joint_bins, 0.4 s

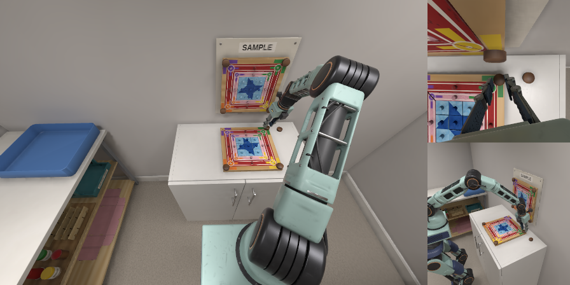R joints 30 56 13 75 -1 37 -38, 664 -209 861, 27 7 -96, 26 -97 0, 30. Torso joints 378. Base. Camera -4 133 1509, 63 -1 -77, -2 -100 0

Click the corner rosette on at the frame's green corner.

128 129 128 128 128 127 128 81 128 128 128 128
